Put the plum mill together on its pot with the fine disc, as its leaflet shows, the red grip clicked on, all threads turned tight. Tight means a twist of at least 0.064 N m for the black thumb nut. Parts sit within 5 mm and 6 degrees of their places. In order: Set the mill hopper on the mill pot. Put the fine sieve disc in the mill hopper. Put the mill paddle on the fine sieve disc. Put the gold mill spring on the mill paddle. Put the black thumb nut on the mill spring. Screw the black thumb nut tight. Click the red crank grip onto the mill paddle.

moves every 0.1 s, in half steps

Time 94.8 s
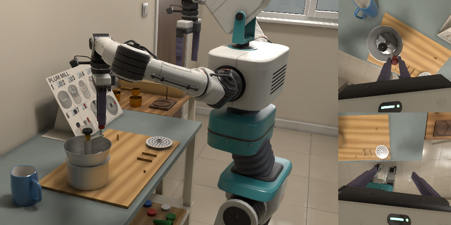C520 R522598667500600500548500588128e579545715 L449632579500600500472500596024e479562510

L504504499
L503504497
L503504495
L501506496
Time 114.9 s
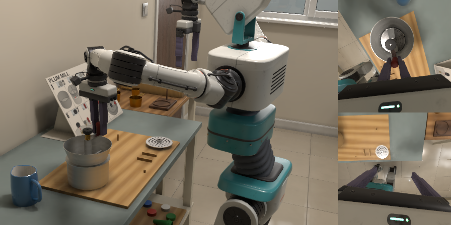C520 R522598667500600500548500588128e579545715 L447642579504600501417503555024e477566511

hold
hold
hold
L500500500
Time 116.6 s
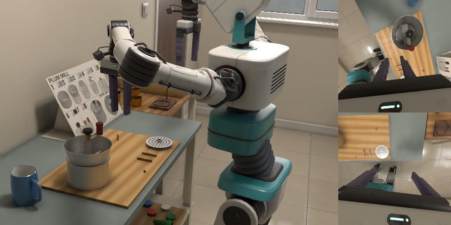C520 R522598667500600500548500588128e579544715 L467620573503600501417501555041e485563500

L529498491e512496489
Le503498497
hold
hold
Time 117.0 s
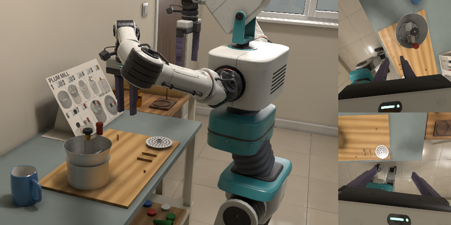C520 R522598667500600500548500588128e579545715 L471619572503600501417502555041e487562499

hold
hold
hold
hold
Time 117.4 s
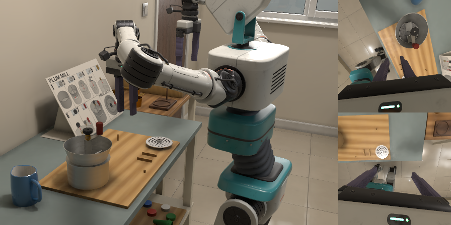C520 R522598667500600500548500588128e579545715 L471619572504600501417502555041e487562499

hold
hold
hold
hold
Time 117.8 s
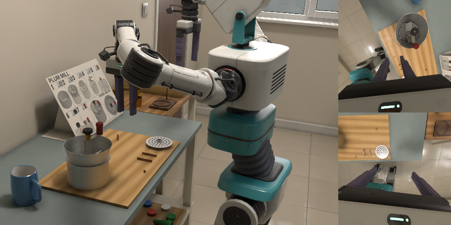C520 R522598667500600500548500588128e579544715 L471619572504600501417502555041e487562499

done
